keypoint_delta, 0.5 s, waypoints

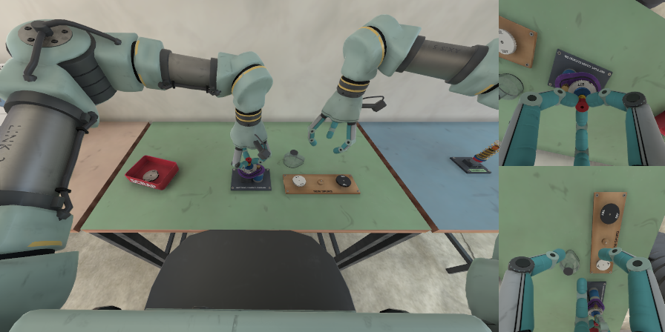R 233 325 386, 0 100 0, -50 0 -87, 58, tips 0 -37 146, 32 18 147, -32 19 147. L -2 369 342, 0 100 0, -61 0 -79, 13, tips 0 15 132, 13 -7 132, -12 -7 132. Base. Head 0 48. Camera 455, 0 75 66, 100 0 0

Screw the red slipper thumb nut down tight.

R500500500498500496502500504t500501500i500500500m501500500 L500500500499500494502500502t500503501i502499500m498499500 B500500500
